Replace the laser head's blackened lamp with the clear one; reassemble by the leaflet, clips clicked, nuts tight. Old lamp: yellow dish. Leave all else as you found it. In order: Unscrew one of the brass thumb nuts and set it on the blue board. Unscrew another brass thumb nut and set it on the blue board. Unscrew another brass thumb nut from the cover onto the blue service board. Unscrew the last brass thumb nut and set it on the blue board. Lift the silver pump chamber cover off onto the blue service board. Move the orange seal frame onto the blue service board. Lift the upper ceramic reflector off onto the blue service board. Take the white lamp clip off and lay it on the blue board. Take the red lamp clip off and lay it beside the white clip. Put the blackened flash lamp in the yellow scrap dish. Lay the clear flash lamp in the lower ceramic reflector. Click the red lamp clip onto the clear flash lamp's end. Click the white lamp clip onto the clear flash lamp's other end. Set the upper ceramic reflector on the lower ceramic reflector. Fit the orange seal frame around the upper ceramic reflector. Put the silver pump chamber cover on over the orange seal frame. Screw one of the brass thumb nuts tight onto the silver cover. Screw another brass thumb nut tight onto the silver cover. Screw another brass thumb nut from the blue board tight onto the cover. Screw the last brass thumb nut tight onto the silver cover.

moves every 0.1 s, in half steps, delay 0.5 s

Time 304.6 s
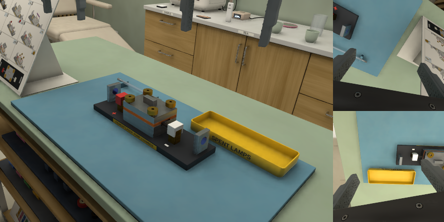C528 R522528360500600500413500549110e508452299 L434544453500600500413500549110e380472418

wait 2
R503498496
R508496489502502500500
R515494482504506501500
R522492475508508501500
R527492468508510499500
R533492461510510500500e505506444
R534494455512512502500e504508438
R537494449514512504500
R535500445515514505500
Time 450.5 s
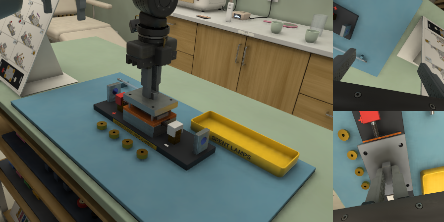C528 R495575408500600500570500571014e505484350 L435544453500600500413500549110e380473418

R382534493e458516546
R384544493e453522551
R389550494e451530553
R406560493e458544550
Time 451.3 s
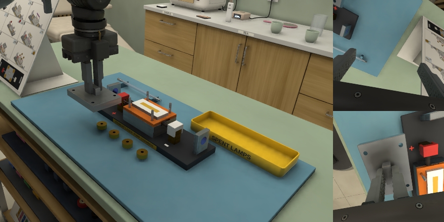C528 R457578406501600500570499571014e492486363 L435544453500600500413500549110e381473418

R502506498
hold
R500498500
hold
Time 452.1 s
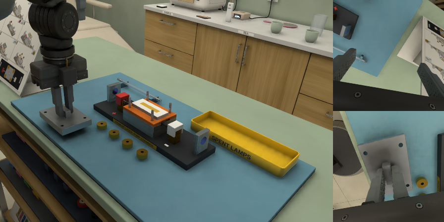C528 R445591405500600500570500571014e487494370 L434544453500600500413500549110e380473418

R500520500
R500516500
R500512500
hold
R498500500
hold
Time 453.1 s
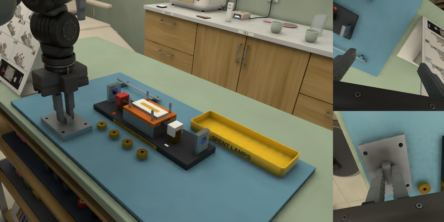C528 R445595405500600500570500571014e486498371 L434544453500600500413500549110e380473418

R500500498500500500540
R500500500500500500540
R500500500500500500540
R500500500500500500540
R500500500498500500534
hold
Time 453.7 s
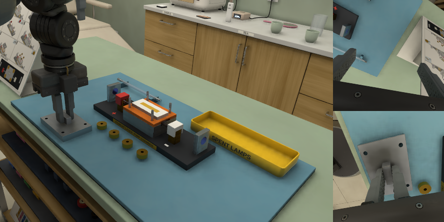C528 R445595405500600500570499571022e486498371 L434544453500600500413500549110e380473418

hold
hold
hold
hold
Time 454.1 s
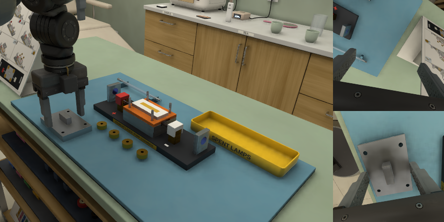C528 R445595405500600500570500571080e486498371 L434544453500600500413500549110e380473418

R498496500
R498490500
R500480500
R500470498
R506460499
R532448501
R562440504
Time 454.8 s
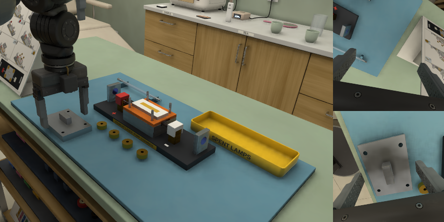C528 R445595405500600500570500571092e486497371 L434544453500600500413500549110e380473418

R590446504
R609460505
R617476505
R620482507500500500500
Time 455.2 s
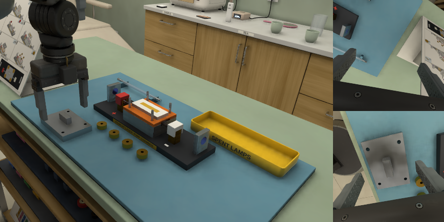C528 R445589405501600500570500571092e486494370 L434544453500600500413500549110e380473418

R620490507e539492460
R616500507e532498467
R605516505
R586532504
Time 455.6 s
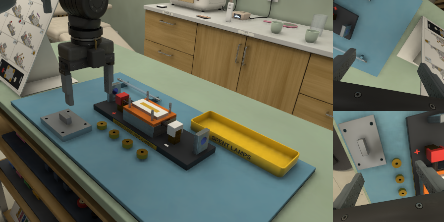C528 R463579406500600500570500571092e495487361 L435544453500600500413500549110e380473418

R552532502
R522524502
R500514500
hold
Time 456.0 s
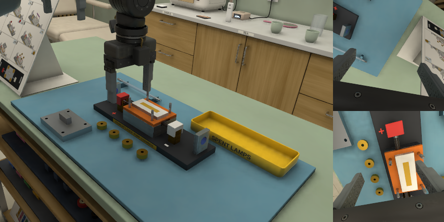C528 R486578408500600500570500571092e503486354 L434544453500600500413500549110e380473418

R498502500
hold
hold
R500506500
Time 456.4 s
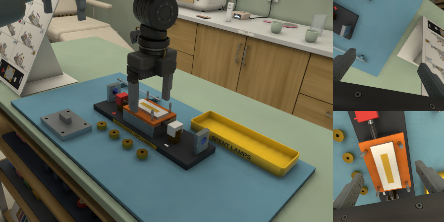C528 R495584408500600499570500571092e506490352 L435544453500600500413500549110e380473418

R498514500
R498518500
R500516502
R500510502
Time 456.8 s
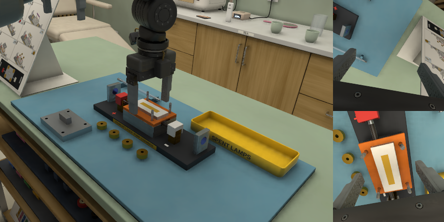C528 R495584408500600500570500571092e506491353 L435544453500600500413500549110e380473418

R500506500
hold
hold
hold
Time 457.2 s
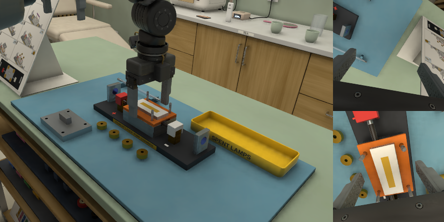C528 R495587408500600500570500571092e506492353 L434544453500600500413500549110e380473418

R500500500500500500478
hold
hold
hold
hold
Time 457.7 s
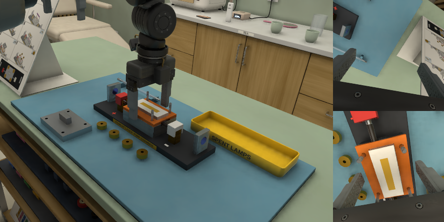C528 R495588408500600500570500571092e506493353 L434544453500600500413500549110e380473418

hold
R500500500502500500491
hold
R500496500
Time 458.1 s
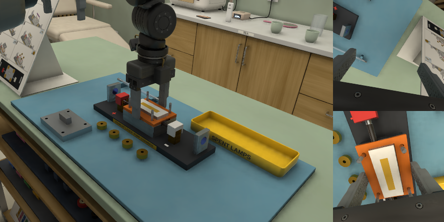C528 R495588408500600500570500571075e506493353 L434544453500600500413500549110e380473418

R500488500
R500476500
R498466500
R498456500
R500448500
R500448478
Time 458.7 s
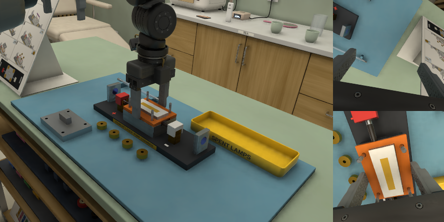C528 R495587408500600500570500571075e506493353 L435544453500600500413500549110e380473418

R498460439
R494482400
R495502382e554490414
R493520377498500502500e552504415
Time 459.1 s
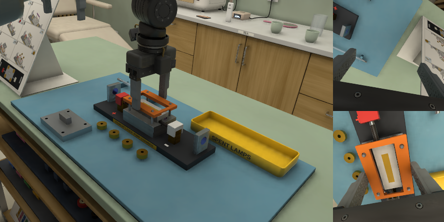C528 R495579408500600501570499571075e506488351 L434544453500600500413500549110e380473418

R493530379e548510417
R492542383e543522424
R494548386
R494558398
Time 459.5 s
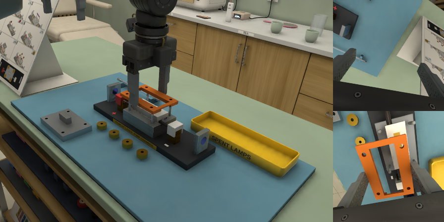C528 R494575396501600501570499571075e511484343 L434544453500600500413500549110e380473418

R496568414
R497562443
R498544473
R499522494
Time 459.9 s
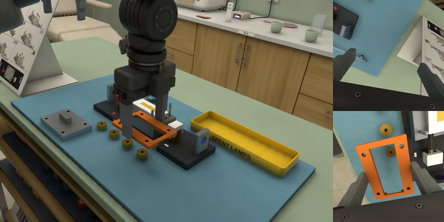C528 R494581373500600500570500571075e521485326 L434544453500600500413500549110e380473418

R498510500
hold
hold
R500500500
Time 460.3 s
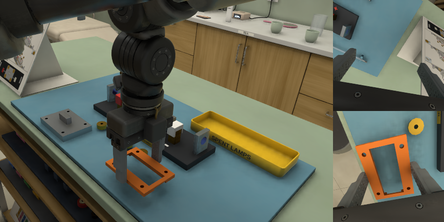C528 R493593358500600500570500571075e527495317 L435544453500600500413500549110e380473418

hold
hold
R500508502
R500518500
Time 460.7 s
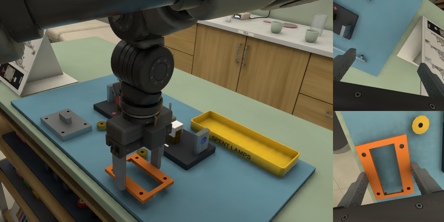C528 R493595358500600500570500571075e527496317 L434544453500600500413500549110e380473418

R500522500
R500518500
R498512502e504520501
R498508500e505520497
Re503514496
